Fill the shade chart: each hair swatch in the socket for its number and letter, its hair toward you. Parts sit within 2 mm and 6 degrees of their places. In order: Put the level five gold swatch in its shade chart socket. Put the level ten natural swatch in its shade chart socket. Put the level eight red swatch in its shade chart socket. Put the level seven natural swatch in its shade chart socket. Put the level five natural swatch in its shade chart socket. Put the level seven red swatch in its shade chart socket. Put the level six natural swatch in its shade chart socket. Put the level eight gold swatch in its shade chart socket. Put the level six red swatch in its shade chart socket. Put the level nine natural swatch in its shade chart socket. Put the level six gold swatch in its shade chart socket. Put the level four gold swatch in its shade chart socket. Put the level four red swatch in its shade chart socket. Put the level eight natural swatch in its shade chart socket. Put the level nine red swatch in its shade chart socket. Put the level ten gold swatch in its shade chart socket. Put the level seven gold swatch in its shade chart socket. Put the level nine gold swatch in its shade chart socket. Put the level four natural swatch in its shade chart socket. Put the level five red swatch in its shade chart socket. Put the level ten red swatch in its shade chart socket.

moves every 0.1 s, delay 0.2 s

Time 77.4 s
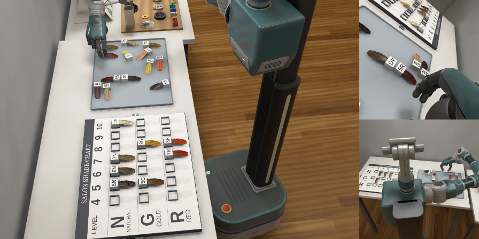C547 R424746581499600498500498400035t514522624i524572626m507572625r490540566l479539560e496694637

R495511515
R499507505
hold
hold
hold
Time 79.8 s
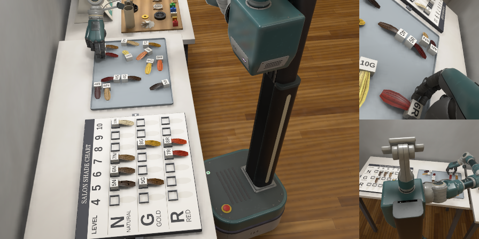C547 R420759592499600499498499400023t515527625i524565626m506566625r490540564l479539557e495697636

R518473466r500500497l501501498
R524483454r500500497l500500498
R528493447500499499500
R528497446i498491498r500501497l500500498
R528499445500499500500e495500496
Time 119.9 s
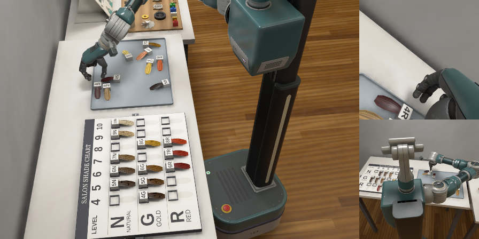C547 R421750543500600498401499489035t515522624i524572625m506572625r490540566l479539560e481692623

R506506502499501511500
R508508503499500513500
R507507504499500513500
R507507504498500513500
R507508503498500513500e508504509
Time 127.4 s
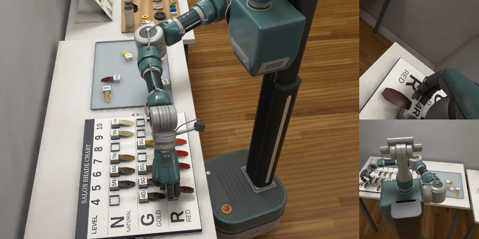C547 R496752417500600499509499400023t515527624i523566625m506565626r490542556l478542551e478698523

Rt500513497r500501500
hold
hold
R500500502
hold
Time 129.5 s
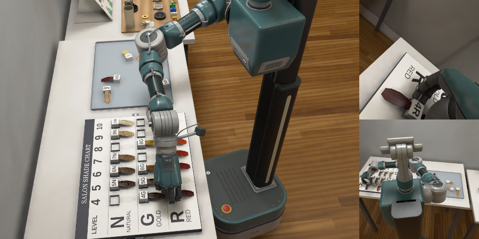C547 R496757417498600499511499401029t515524624i524569625m506568626r490543556l478542551e479702523

R501496500i500501500r500499504l500499503
R501490500r500498506l501498505
R499482504499501500500r500498505l500499504
R493476514500504500500r500499504
R486476526500509500500m500499499
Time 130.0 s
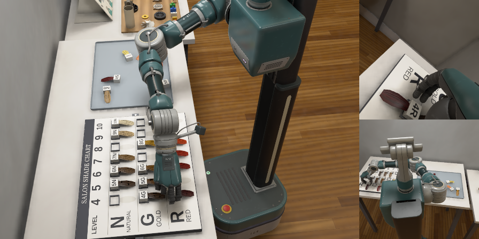C547 R496755417498600499511499401035t515522624i524571625m506572626r490541562l478540556e479701523

R479483539500514500500r500500502l501500502
R475492548500517500500e477492544
R473497551500519499500e479493548
R473499551500519499500
R473500550501519499500
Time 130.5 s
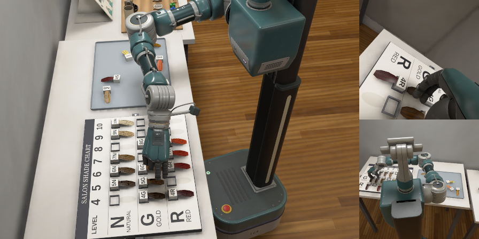C547 R487746434498600498490498400035t515522624i524571625m506571625r490540566l479539559e470696537

R473500550501518500500
R473500550501518500500
R474500550501518500500e495497547
R474500549501519500500e498498544
R474500549500519500500e501499544
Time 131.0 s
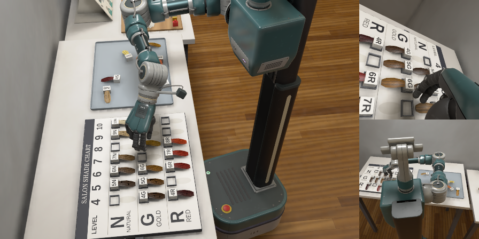C547 R473746460498600499458498409035t515522624i524571625m506571625r490540566l479539560e464695562

R474500549500519499500e503498546
R473500550500518499500
R473500549501518500500
R473500549501518500500
R474500549501519500500
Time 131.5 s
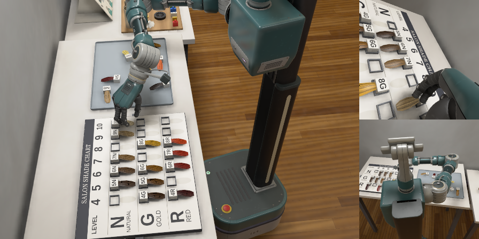C547 R459746486499600498431498428035t515522624i524571625m506571625r490540566l479539560e465694586

R474500549500519500500e513496538
R474500549500518500500
R473499549500518500500
R474500550500518500500
R474500549500519500500
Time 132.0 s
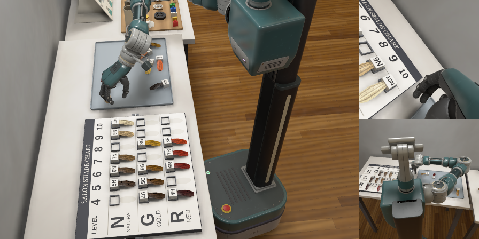C547 R444746512499600499411499454035t515522624i524571625m506571625r490540566l479539560e471693606

R475500547501518500500e516496527
R479503539501515500500e513497520
R485509527500510500500e509500512
R493511514500505500500
R498507505
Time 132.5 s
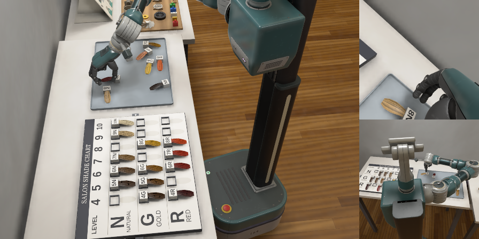C547 R432747535500600498402499482035t515522624i524571625m506571625r490540566l479539560e480692620

R501501500501501501500
hold
hold
hold
hold
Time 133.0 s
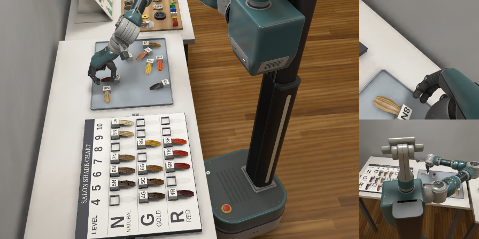C547 R431750537499600499401499485035t515522624i524571625m506571625r490540566l479539560e481693621

hold
hold
R501499498
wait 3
R502508499
R502517499500499500500
R502522500
R502520500t500503500i500498500m500498500
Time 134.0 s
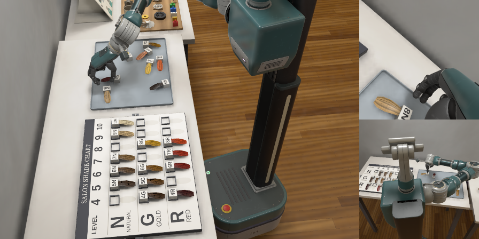C547 R430751537499600499401499485035t515522624i524571625m506571625r490540566l479539560e480693621

R502515499t500505500i500496500m500496500
R501508499
R501503500t500504500i500496500m500496500
Rt500504500i500496500m500496500
Rt500499500i500496500m500499500
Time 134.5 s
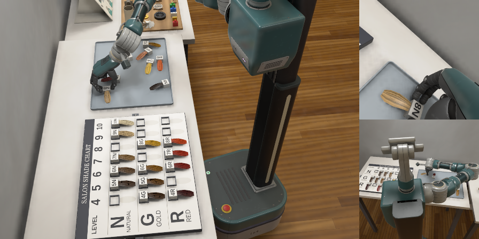C547 R431760537499600499401499484028t515525624i524568625m506568625r490540566l479539560e480697620

Rt500503500i500499500
R501499499t501508498i499497499m500497499r500500498l500500498
R501493499t501515496i499496498m500495498r500500497
R501485498i499495498m500494498l501500497
R503474493500496500500t501514496i499493498m500493497r500500497l501500497
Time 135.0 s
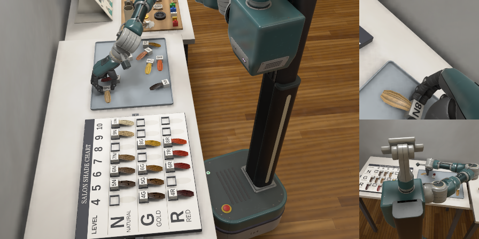C547 R431760537499600499401499484025t515526625i524566625m506567625r490540566l479539559e481697621

R505469484500491500500t501513497m500493498r500500497
R508473468500481500500l500500498e491487489
R512482453500473500500r500500497l500500498
R513491446500468500500
R514497444500467500500r500501497l500501498
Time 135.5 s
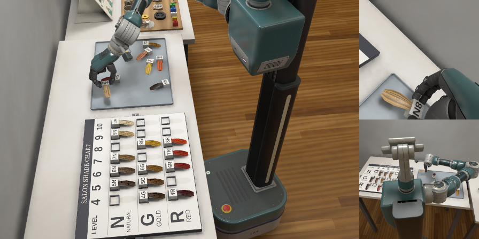C547 R432749531499600499404499471023t515528624i523566625m506566625r490540561l479539555e479693619

R513499445500467500500
R514499444499467500500e484499465
R514499444499467500500r499501498l500501498
R514499445499467500500
R514500445500467500500
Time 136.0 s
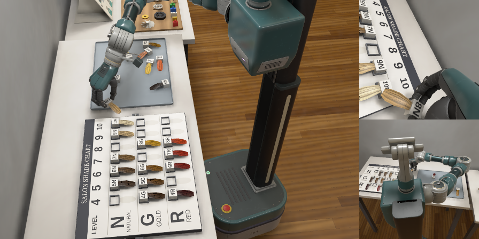C547 R438746503500600499435499424023t515528624i523566625m507566625r491541558l479540553e470692603

R514501445500467500500
R514503446499468500500r500502499l500501500
R512505451499470501500
R509510466499478501500
R506515481500488501500e501509476
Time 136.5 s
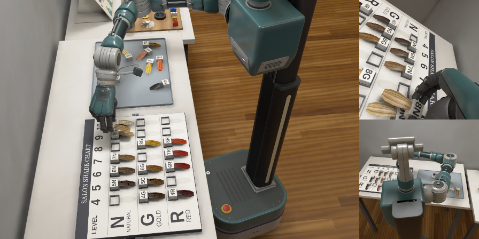C547 R445747474501600499487499401023t515528624i523566625m507566625r490542556l478541551e464695579

R503512493500495500500
hold
hold
hold
R503503500499501502500
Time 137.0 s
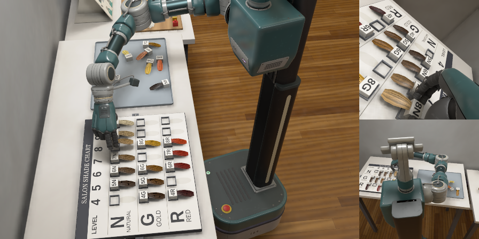C547 R447752464501600499509499400023t515528624i523566625m507566625r490543556l478542551e464699568

R504506500499501503500
R503509501
R501508500
R501507500
R502506499t500510497i500495499m499494498
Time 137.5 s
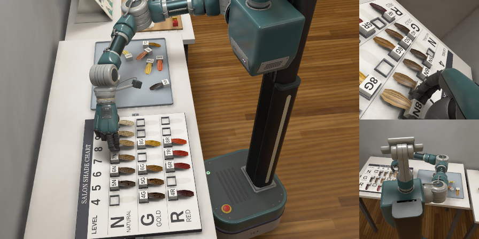C547 R447754465498600498509498400023t515528624i523566625m507566625r490543556l478542551e464700569

R502504499t500503499i500498499m500498499
R501503499t500499500i500501500m500501500
R501499500t500499500i500502500m500502500
Rt500499500i500503500m500503500
R501498499t500499500
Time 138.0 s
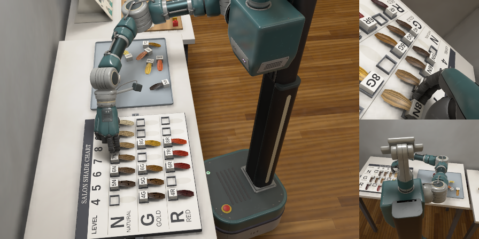C547 R447757465498600498508498400025t515526624i524567625m506566625r490543556l478542551e464701569

hold
Rt500498500i500499500m500501500
Rt500499500
Rt500499500i500499500r500499502l500499501
R502497500i500501500r500498504l501498503
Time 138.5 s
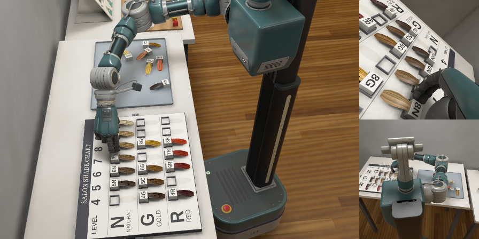C547 R447756465498600498508498400029t515525624i524569625m506569625r490543556l478542551e464701569

R502491500r500496505l501498506
R502483504500499500500t500498500i500503500m500502500r500498506l500499503
R504477513500495500500r500500504
R508477526500490500500t500498500r500501503l500500502
R512484540500485500500r500500502
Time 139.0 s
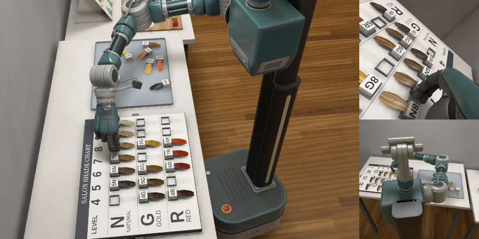C547 R448753465498600498509498400031t515524624i524570625m506570625r490540561l478540556e464700569

R515492550501482499500r500500502e504499541
R516497555501480499500r500500502l500500502
R517499555501479499500
R517501555501479499500l501500501
R516500554501479499500
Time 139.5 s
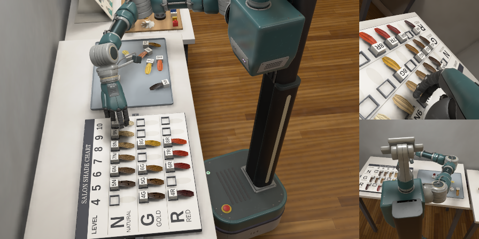C547 R453746486498600498534498406034t515522624i524571625m506572625r490540565l478540558e466698587

R516500555501479499500l501499501e513499536
R516500555501479499500e514496535
R516500555501479500500
R516500555501479500500
R517500555501480499500
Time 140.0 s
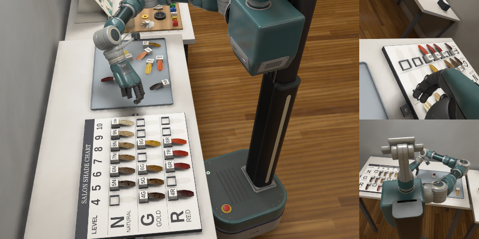C547 R461746514499600498565499424034t515522624i524571625m506572625r490540566l479539560e472698607

R516500555501480499500
R516500555501479499500
R516500555501479499500
R517500555501479500500e524491529
R517500555501479500500e524490526
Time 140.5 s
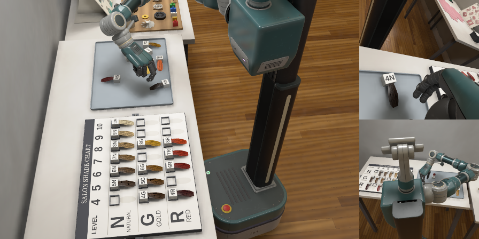C547 R468746542499600498588500452034t515522624i524571625m506572625r490540566l479539560e482697623

R516500555501479500500e527490527
R515500554501480500500
R515502552501481500500
R514505545502483500500
R510511531502488499500
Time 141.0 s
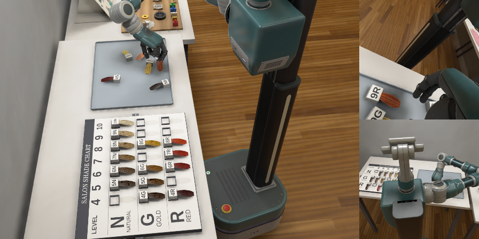C547 R476746570499600498599501486034t515522624i524571625m506572625r490540566l479539560e496692637

R505513516501493499500
R502509506
hold
hold
hold
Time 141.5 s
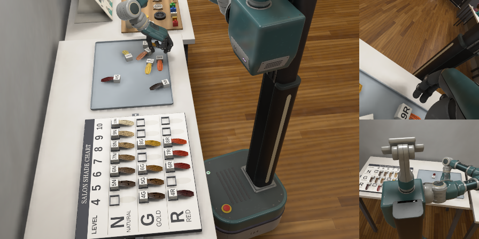C547 R480751584499600499600501505034t515522624i524571625m506572625r490540566l479539560e503691642

R501508499
R501517499500500501500
R501521500
R501519500t500503500i500499500m500498500
R502514500t500505500i500497500m500496500
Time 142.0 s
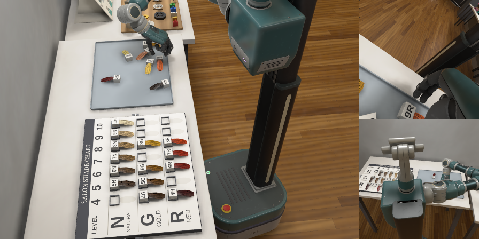C547 R480755584499600499600501504034t515522624i524571625m506572625r490540566l479539560e503692642

R502509499m500496500
Rt500504500i500497500m500496500
R501501499t500504500i500497500m500496500
Rt500499500m500501500
Rt500501500i500501501m500499500
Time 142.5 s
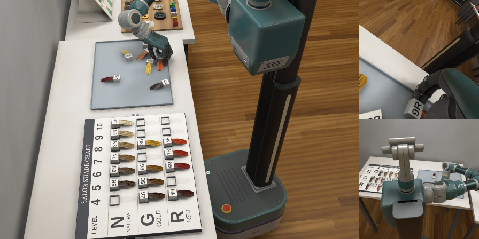C547 R480761584499600499600501504026t515527624i524568625m506568625r490540566l479539560e503693642

Rt500506499i500499500m500497499r500500499l500500499
Rt501512497i499497499m500494498r500500497l500500497
Rt501515496i499494498m500493498l501500497
Rt501513496r500500497
Rt501513497i499493499m499492498r500500497l501501497
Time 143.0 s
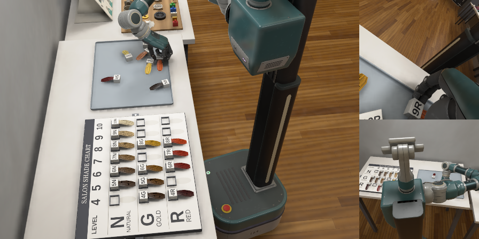C547 R480761584499600499600501504024t515528624i524568625m507567625r490540564l479539558e503693642

hold
Rr500500497
R501498500i500494498r500500497l500500498
R501492499
R501484498t501514496r500501497l500500498
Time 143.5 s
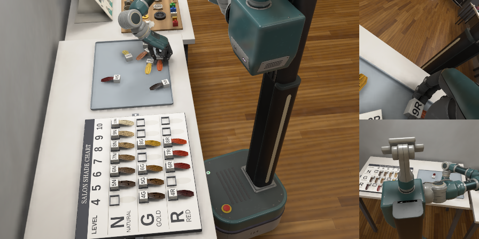C547 R480761584499600499600501504023t515528624i523567625m506566625r490540560l479540554e503693642

R502474491501496500500
R503468482501492500500
R504473464500484500500i499495499r499501499l500501499
R505483450500478500500e458507465
R506493441500474500500e450510451
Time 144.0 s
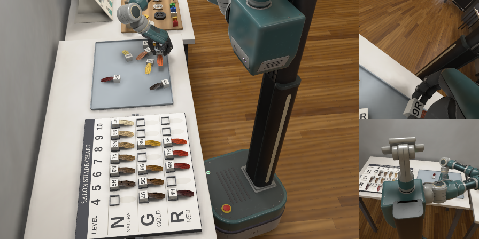C547 R481750579499600500599501512023t515529624i524567625m506566625r490541557l479540552e501693640

R507497440500473500500t500513496m500492497r500501499l500501499e451502445
R508500440500473500500e454493439
R507500441500473500500e458480433
R507500441500473500500e464472426
R507499441500473500500
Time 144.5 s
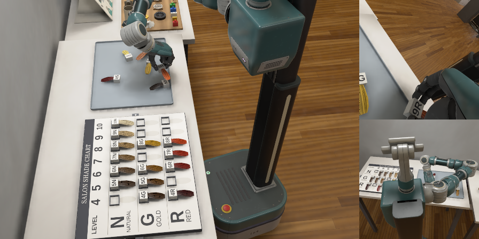C547 R483747550499600500583501555023t515529624i523567625m506566625r490542556l478542551e477694616

R507499440499474500500
R508500440499474499500
R507500441500473500500
R507500441500473500500
R507500441499473500500
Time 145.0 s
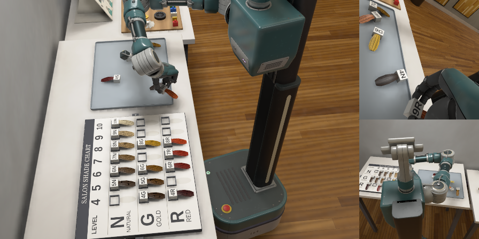C547 R486747520500600499549500587023t515529624i523567625m506566625r490542556l478542551e463688578

R507500441499473500500
R507502443499474501500
R507505447499476501500
R505511462500483501500
R503515478500490501500e511493476
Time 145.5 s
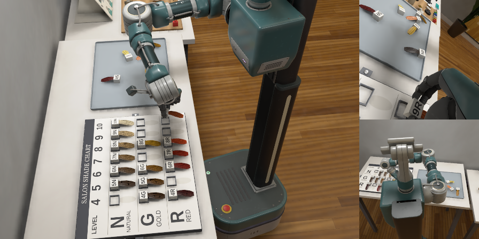C547 R489748490500600499504501600023t515529624i523567625m506566625r490542556l478542551e467689543

R501512492e505496490
hold
R501501501499500500500
hold
hold
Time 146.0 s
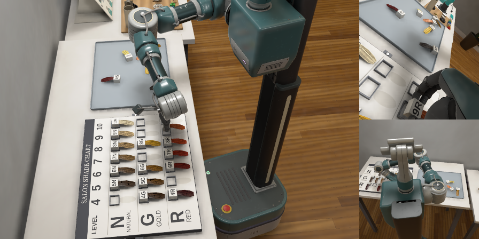C547 R490752482499600500491500600023t515529624i523567625m506566625r490542556l478542551e472688531

R501503500500498498500
R501507500501497497500
R500509500501497498500
R500508500e501510499
R501507500e501514500
